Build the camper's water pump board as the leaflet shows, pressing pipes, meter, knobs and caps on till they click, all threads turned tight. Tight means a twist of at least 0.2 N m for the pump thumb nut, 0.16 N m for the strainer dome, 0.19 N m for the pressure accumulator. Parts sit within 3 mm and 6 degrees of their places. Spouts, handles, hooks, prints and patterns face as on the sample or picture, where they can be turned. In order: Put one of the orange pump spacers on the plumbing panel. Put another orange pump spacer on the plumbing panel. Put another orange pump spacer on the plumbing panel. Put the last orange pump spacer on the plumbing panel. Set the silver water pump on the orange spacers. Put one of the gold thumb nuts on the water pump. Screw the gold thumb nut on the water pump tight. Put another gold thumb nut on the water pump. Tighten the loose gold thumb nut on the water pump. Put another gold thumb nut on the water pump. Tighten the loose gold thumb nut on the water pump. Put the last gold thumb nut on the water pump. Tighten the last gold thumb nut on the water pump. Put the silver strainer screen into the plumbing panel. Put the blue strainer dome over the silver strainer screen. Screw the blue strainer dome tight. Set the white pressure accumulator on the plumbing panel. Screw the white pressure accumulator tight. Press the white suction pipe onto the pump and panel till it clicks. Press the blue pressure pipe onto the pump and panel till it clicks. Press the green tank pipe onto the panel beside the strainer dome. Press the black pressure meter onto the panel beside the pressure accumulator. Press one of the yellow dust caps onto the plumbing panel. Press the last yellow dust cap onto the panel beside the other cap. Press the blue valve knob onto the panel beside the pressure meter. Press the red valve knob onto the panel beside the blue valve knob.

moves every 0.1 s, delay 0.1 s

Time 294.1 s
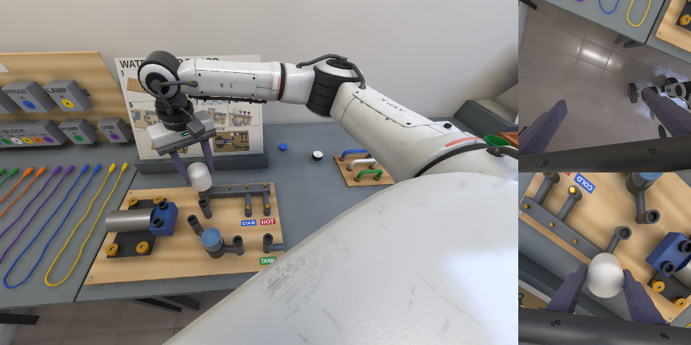C549 R460600335499600500416499446054e535539338 L376563227500600500583500556128e386527159 E466549

R501500500500501499494
hold
R501500500500504499500
R501500500500525499500
R501500500500547499500
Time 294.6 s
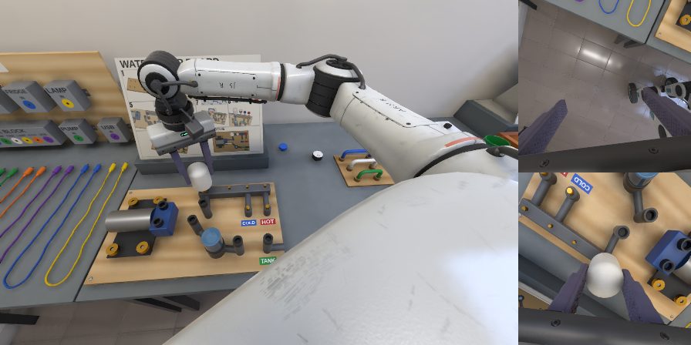C549 R460600335499600500412499453054e535539338 L376563227500600500583500556128e386527159 E466549

R501500500500556499500
R501500500500558499500
R501500500500559499500
R501500500500559499500
R501500500499559499500
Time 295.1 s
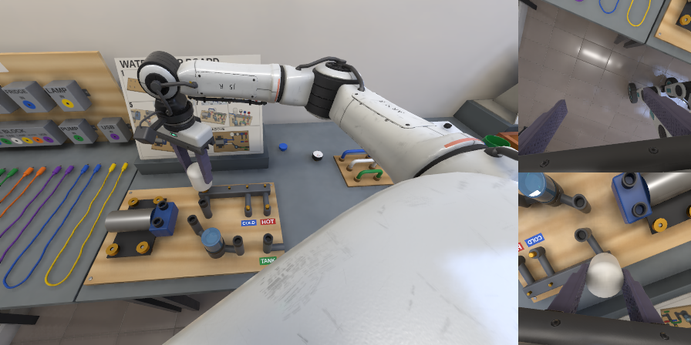C549 R460600335500600500417499556054e535540338 L376563227500600500583500556128e386527159 E466549

R501500500499559499500
R501500500499559500500
R501500500499559500500
R501500500499559500500
R501500500499558500500
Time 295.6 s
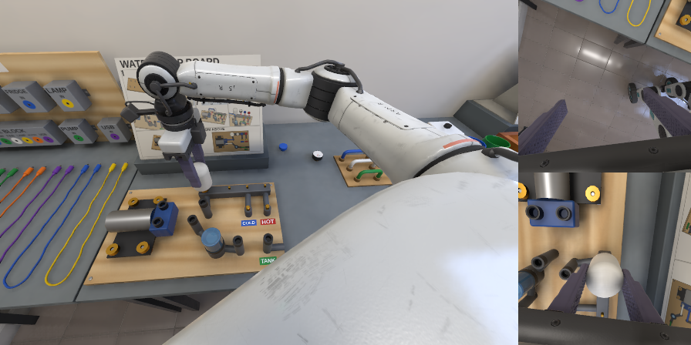C549 R460600335500600501515499599054e534541338 L376563227500600500583500556128e386527159 E466549

R501500500499558500500
R501500500499559500500
R501500500499559500500
R501500500499559500500
R501500500500558500500
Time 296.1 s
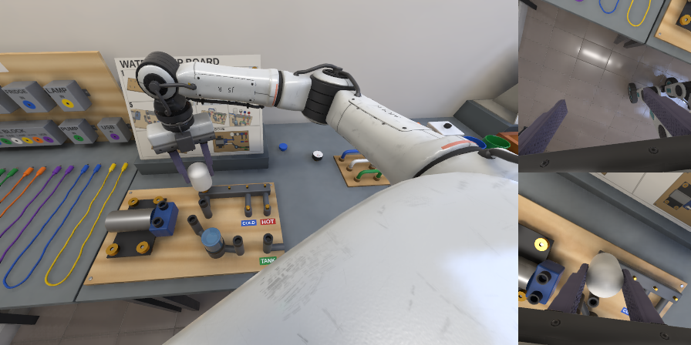C549 R460600335501600500596499529054e534543337 L376563227500600500583500556128e386527159 E466549

R501500500500558501500
R501500500500559501500
R501499500500559500500
R501499500500558500500
R501499500500554500510
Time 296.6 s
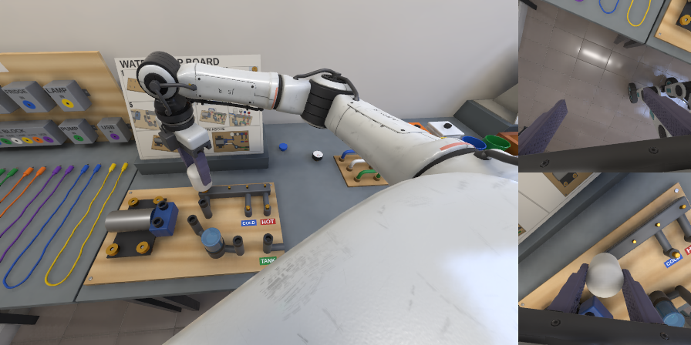C549 R460600335500600500568499426054e534545337 L376563227500600500583500556128e386527159 E466549

R501499500500534500509
R501499500500512500500
hold
hold
R499500500
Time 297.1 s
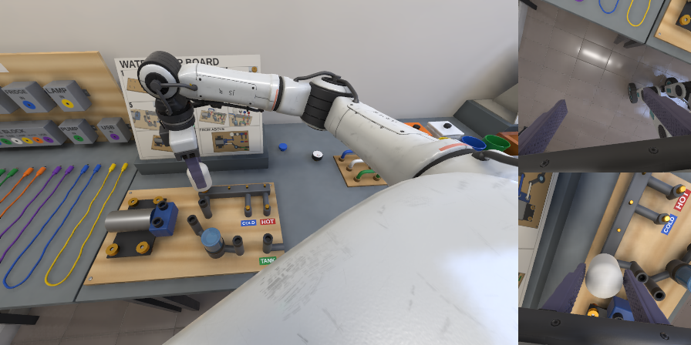C549 R460600335500600499532499405063e534546337 L376563227500600500583500556128e386527159 E466549

hold
hold
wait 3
R500500500500475500500
R500500500500450500500
R500500500500442500500
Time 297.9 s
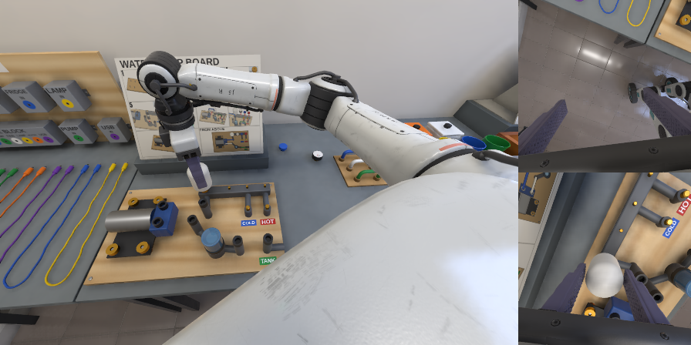C549 R460600335500600500547499412063e533546337 L376563227500600500583500556128e386527159 E466549

R500500500500442501500
R500500500500442501500
R500500500500441500500
R500500500500441500500
R500500500500442500500
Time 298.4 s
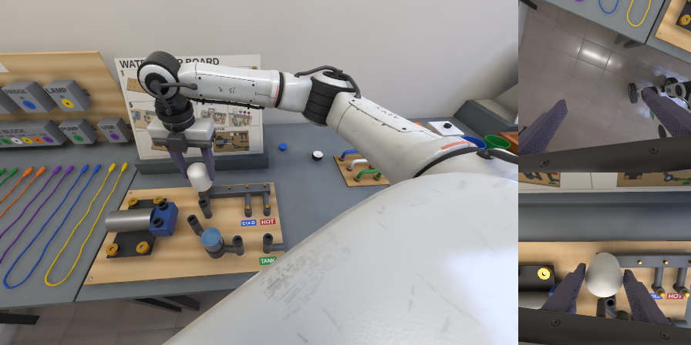C549 R460600335500600500600500503063e534544337 L376563227500600500583500556128e386527159 E466549

R501500500500442500500
R500500500500441500500
R500500500500441501500
R500500500500442501500
R500500501500442500500
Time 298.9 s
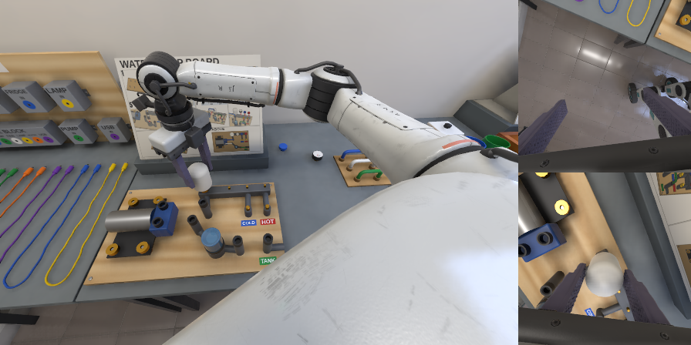C549 R460600335500600500540500592063e534542338 L376563227500600500583500556128e386527159 E466549

R500500500500442500500
R499500499500441500500
R500500500500441500500
R500500500500442500500
R500500500500442500500
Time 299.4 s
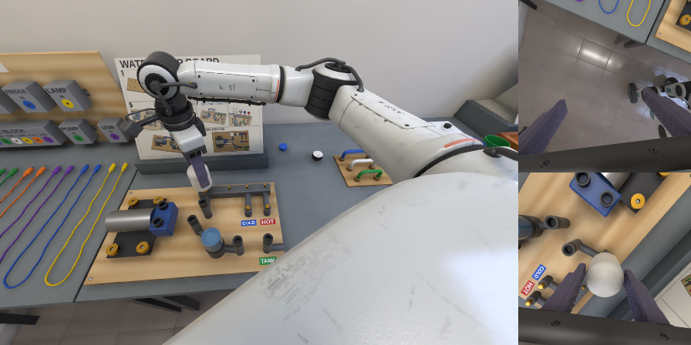C549 R460600335500600500434500575063e534541338 L376563227500600500583500556128e386527159 E466549

R500500500500441500500
R500500500500442500500
R500500500500442500500
R500500500500445500494
R500500500500466500500
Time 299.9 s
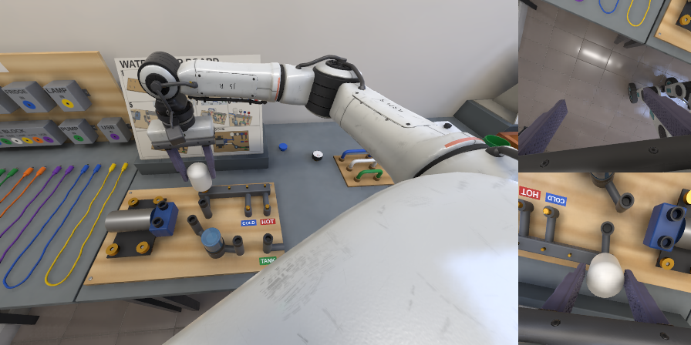C549 R460600335500600500403500474063e535539338 L376563227500600500583500556128e386527159 E466549

hold
hold
R500500500500500500494
hold
R501500501500504500494
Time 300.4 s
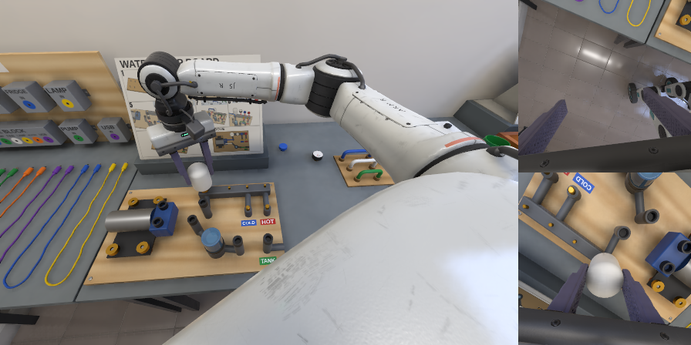C549 R460600335500600500416500446054e535539338 L376563227500600500583500556128e386527159 E466549

R501500501500525499500
R501500501500547499500
R501500501500557500500
R501500501500559499500
R501500501500559499500
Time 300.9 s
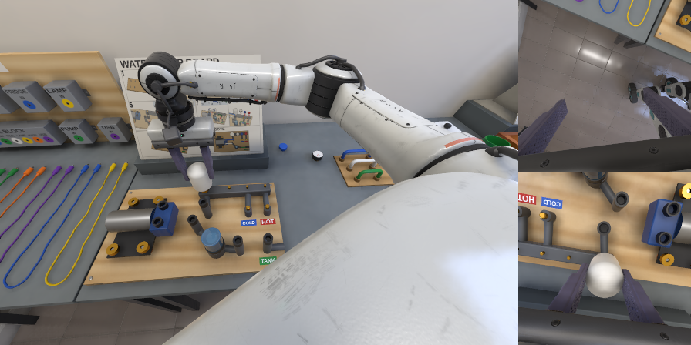C549 R460600335500600500400500503054e535540338 L376563227500600500583500556128e386527159 E466549

R501500501500559499500
R501500501500559499500
R501500501500559499500
R501500500499559499500
R501500500499559500500
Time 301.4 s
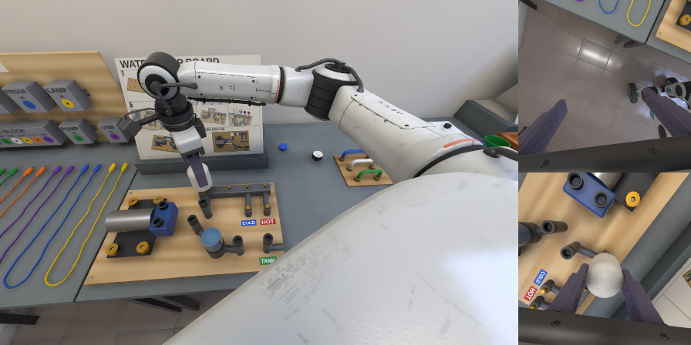C549 R459600335500600500459500591054e534541338 L376563227500600500583500556128e386527159 E466549

R501500500499559500500
R501500500499559500500
R501500500499559500500
R501500500499559500500
R501500500499558500500
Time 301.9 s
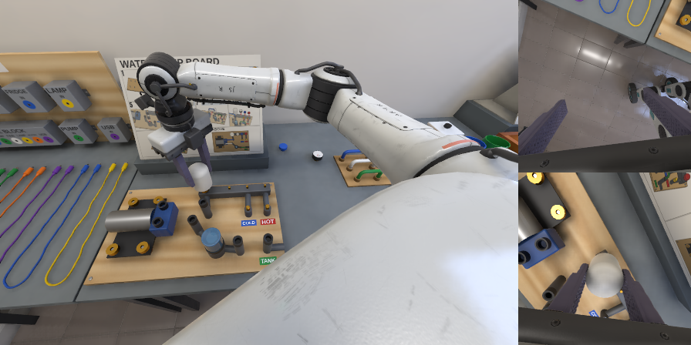C549 R460600335500600501565500576054e534542337 L376563227500600500583500556128e386527159 E466549

R501500500499558500500
R501500500499559500500
R501500500500559500500
R501500500500559500500
R501500500500559500500
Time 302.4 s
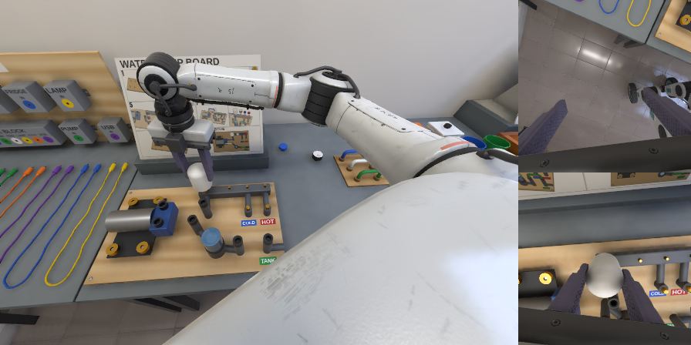C549 R460600335500600500596500474054e534544337 L376563227500600500583500556128e386527159 E466549

R501500500500558500500
R501500500500554500510
R500499500500534500509
hold
hold
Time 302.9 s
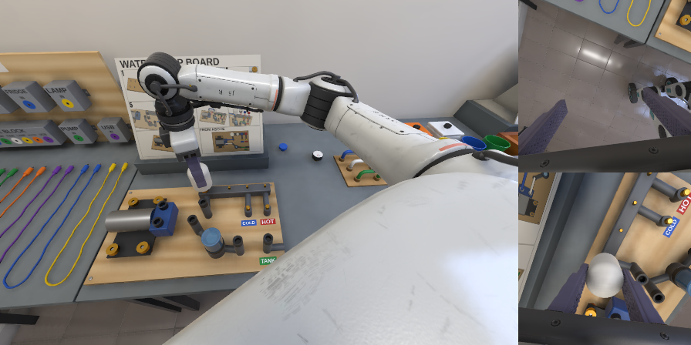C549 R460600335500600500534500406054e534546337 L376563227500600500583500556128e386527159 E466549

R500500500
R500500500500500500500
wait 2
R500500500500475500500
R500500500500450500500
R500500500500442500500
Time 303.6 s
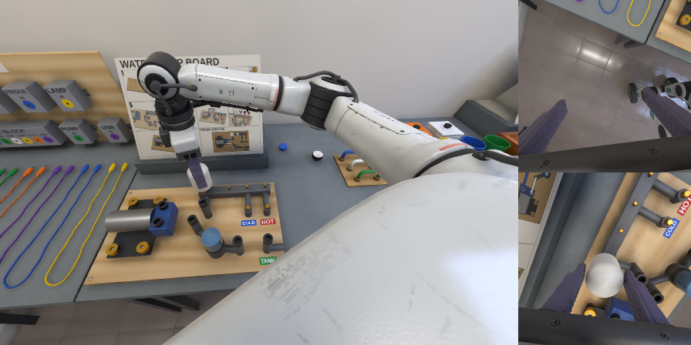C549 R460600335500600500547500412063e533546337 L376563227500600500583500556128e386527159 E466549

R500500500500442500500
R500500500500442500500
R500500500500441501500
R500500500500441501500
R500500500500442500500
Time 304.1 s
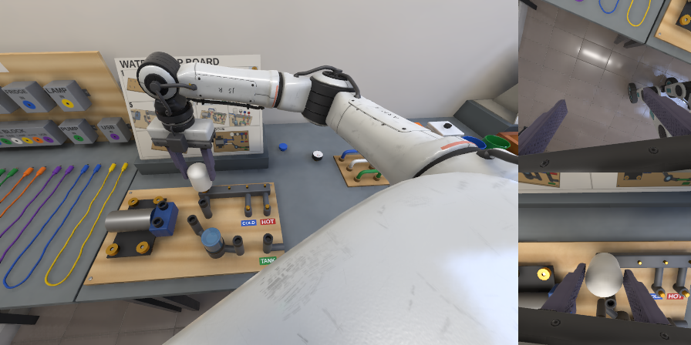C549 R460600335500600500600500503063e534544337 L376563227500600500583500556128e386527159 E466549

R500500500500442500500
R500500500500441500500
R500500500500441500500
R500500500500442500500
R500500500500442500500
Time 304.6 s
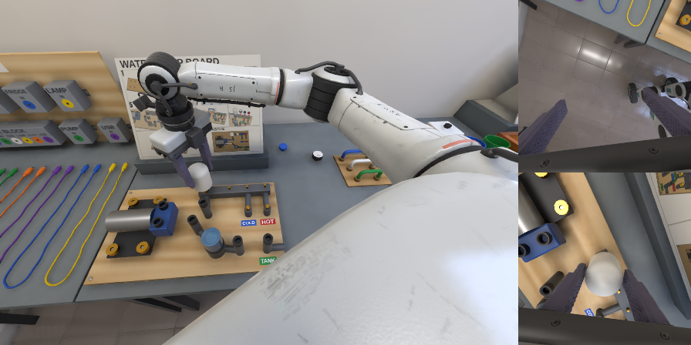C549 R460600335500600500540500592063e534542338 L376563227500600500583500556128e386527159 E466549

R500500500500441500500
R500500500500441500500
R500500500500442500500
R500500500499442500500
R500500500500441500500
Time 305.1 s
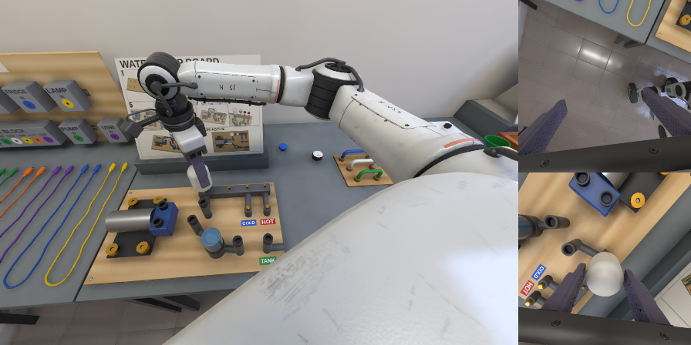C549 R460600335500600500435500576063e535540338 L376563227500600500583500556128e386527159 E466549

R500500500500441500500
R500500500500442500500
R499500500500442500500
R500500500500446500494
R500500500500466500500
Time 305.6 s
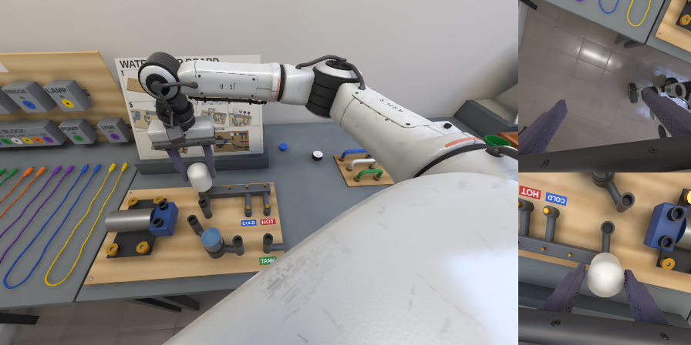C549 R460600335500600500404500474063e535539338 L376563227500600500583500556128e386527159 E466549

hold
hold
R500500500500500500494
hold
R501500500500500500494
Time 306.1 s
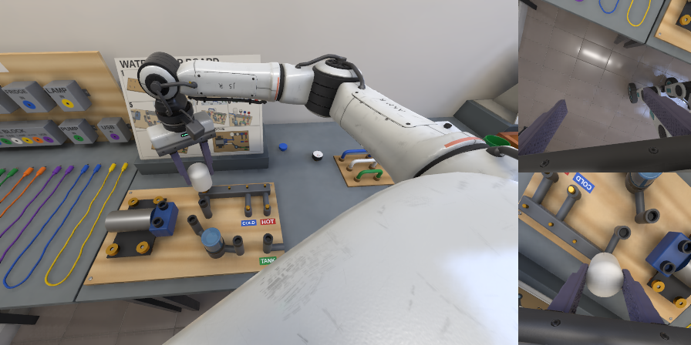C549 R460600335500600500416500446054e535539338 L376563227500600500583500556128e386527159 E466549

hold
R501500500500504500500
R501500500500525500500
R501500500500548500500
R501500500500557499500
R501500500500559499500
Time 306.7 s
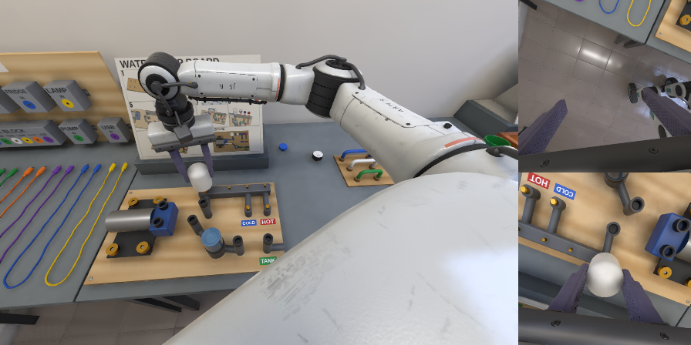C549 R460600335500600500402500481054e535540338 L376563227500600500583500556128e386527159 E466549

R501500500500559500500
R501500500500558500500
R501500500500558499500
R501500500500559500500
R501500500500559500500
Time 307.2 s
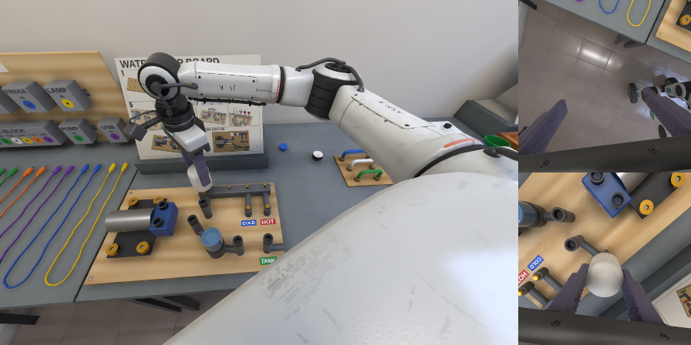C549 R460600335500600500440500580054e534541338 L376563227500600500583500556128e386527159 E466549

R501500500499559500500
R501500500499559500500
R501500500499558500500
R501500500499558500500
R501500500499559500500
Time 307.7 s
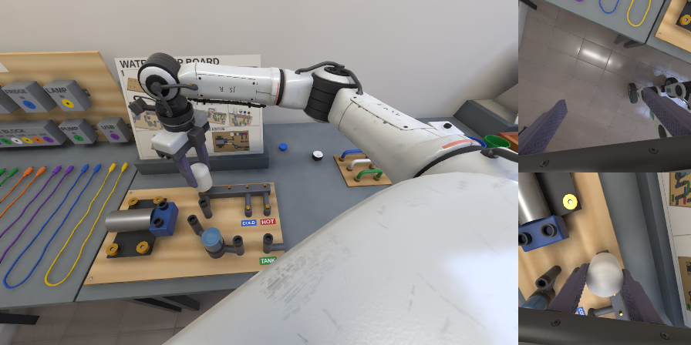C549 R460600335500600500546500589054e534542338 L376563227500600500583500556128e386527159 E466549

R501500500499559500500
R501500500499559500500
R501500500499559500500
R501500500499559500500
R501500500500558500500
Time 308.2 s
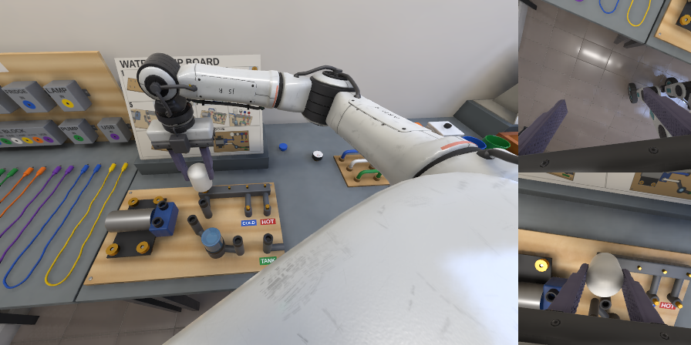C549 R460600335500600500600500496054e534544337 L376563227500600500583500556128e386527159 E466549

R501500500500558500500
R501500500500559500500
R501500500500555500510
R501500500500534500509
hold
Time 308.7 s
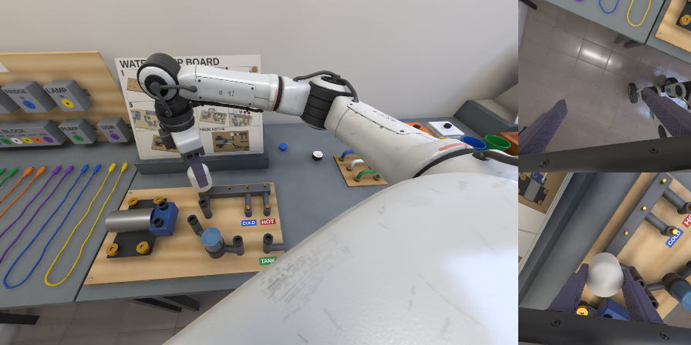C549 R460600335500600500542500409054e534546337 L376563227500600500583500556128e386527159 E466549

hold
hold
R499500500500500500500
hold
R500499500
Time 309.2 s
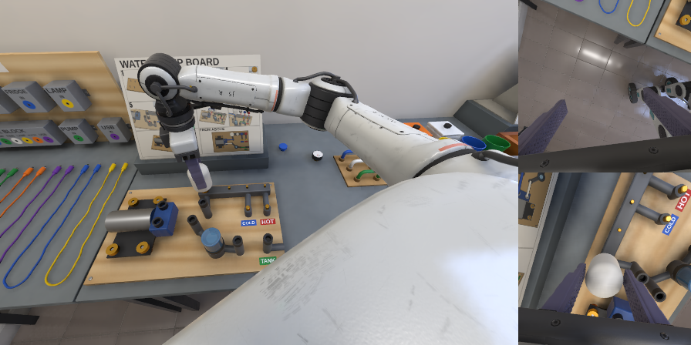C549 R460600335500600500532500405063e533546337 L376563227500600500583500556128e386527159 E466549

hold
hold
hold
R500500500500476500500
R500500500500452500500
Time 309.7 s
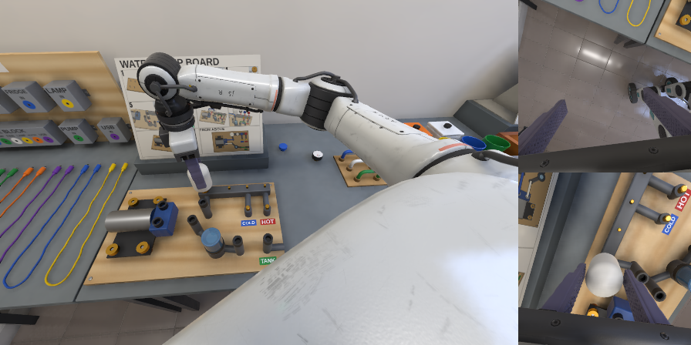C549 R460600335500600500537500407063e533546337 L376563227500600500583500556128e386527159 E466549

R500500500500445500500
R500500500500445500500
R500501500500444500500
R500500500500444501500
R500500500500444501500
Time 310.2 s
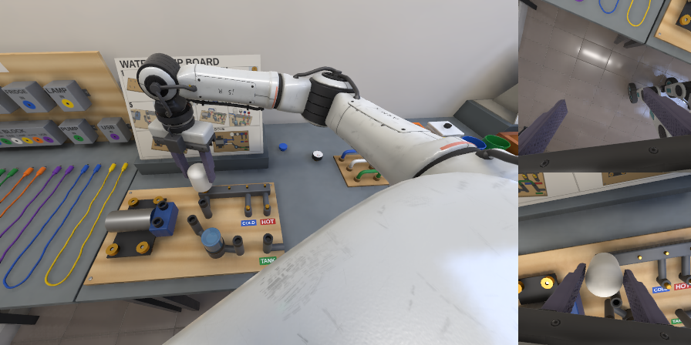C549 R460600335500600500599500487063e534544337 L376563227500600500583500556128e386527159 E466549

R500500501500444500500
R500500500500444500500
R500500500500444500500
R500500500500445500500
R500500500500445500500
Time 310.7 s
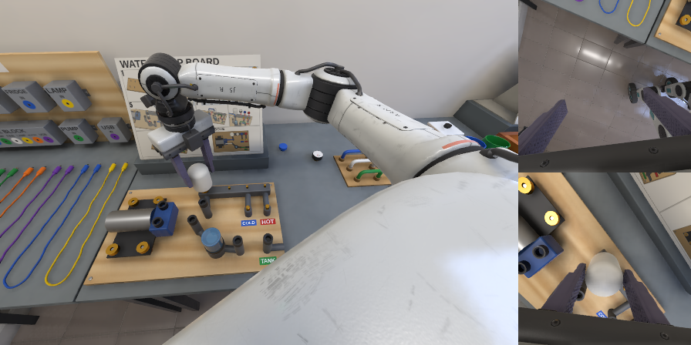C549 R460600335500600500559500581063e534543338 L376563227500600500583500556128e386527159 E466549

R500500500500444500500
R500500500500444500500
R500500500500444500500
R500500500500444500500
R500500500500444500500
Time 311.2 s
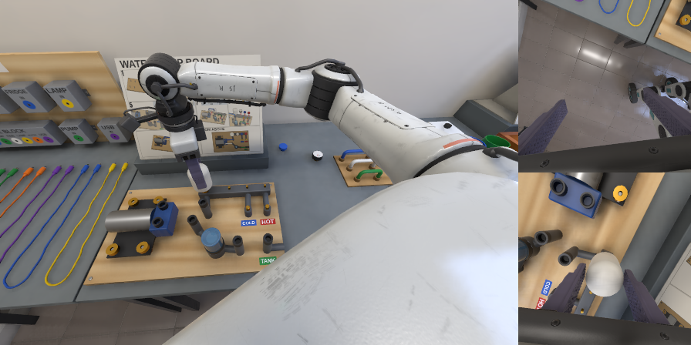C549 R460600335500600500457500590063e534541338 L376563227500600500583500556128e386527159 E466549

R500500500500444500500
R500500500500444500500
R500500500500445500500
R500500500500445500500
R500499500500444500500
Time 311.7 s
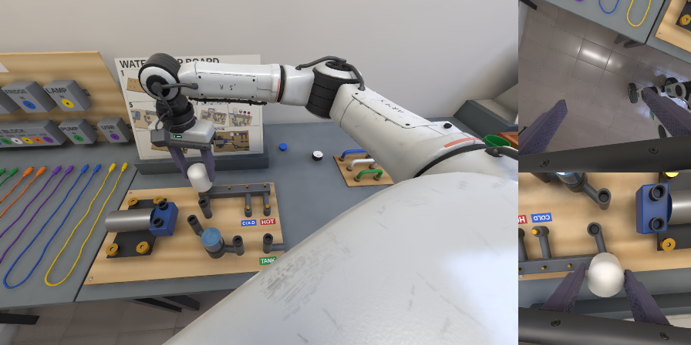C549 R460600335500600500400500505063e535540338 L376563227500600500583500556128e386527159 E466549

R500499500500444500500
R500500500500448500494
R500501500500468500500
R500500500500489500500
R500500500
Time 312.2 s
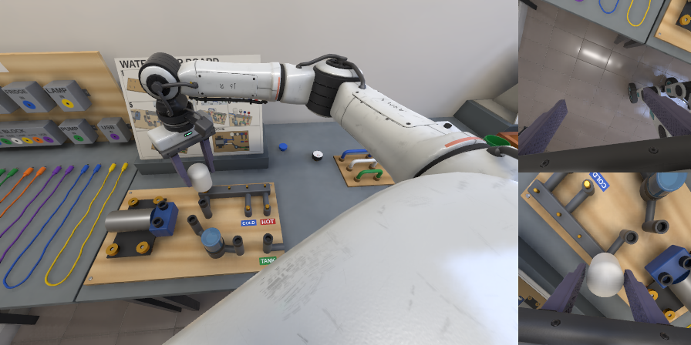C549 R460600335500600500428500430057e535539338 L376563227500600500583500556128e386527159 E466549

R500500500500500499494
hold
R501500500500505500494
R501500500501525500500
R501500500500546500500
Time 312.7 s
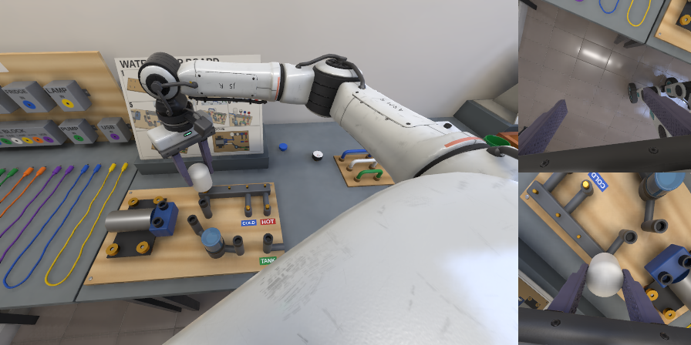C549 R460600335500600500423500436054e535539338 L376563227500600500583500556128e386527159 E466549

R501500500500556500500
R501500500500558499500
R501500500500557499500
R501500500500557499500
R501500500500558499500
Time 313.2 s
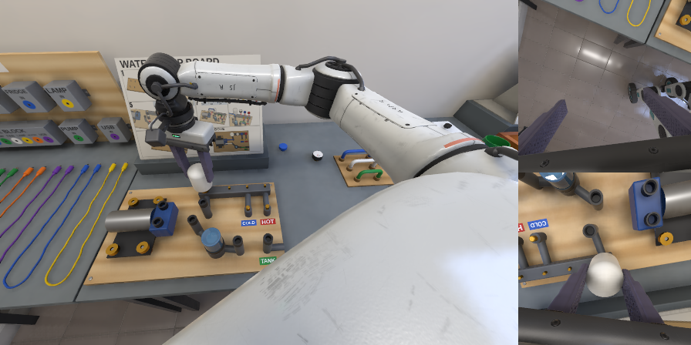C549 R460600335500600500406500535054e535540338 L376563227500600500583500556128e386527159 E466549

R501500500499558500500
R501500500499557500500
R501500500499557499500
R501500500499557499500
R501500500499558499500
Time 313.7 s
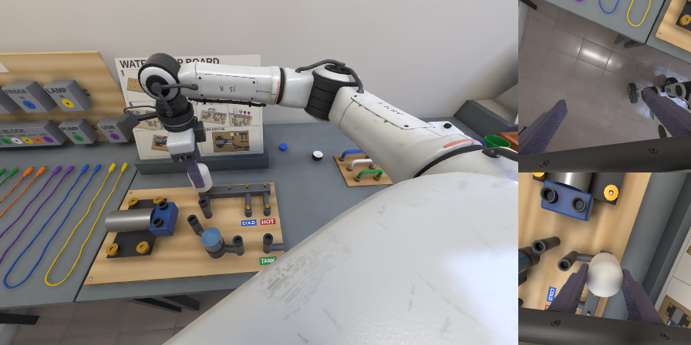C549 R460600335500600500489500599054e535541338 L376563227500600500583500556128e386527159 E466549

R501500500499558500500
R501500500499557500500
R501500500499557500500
R501500500499558500500
R501500500499558500500
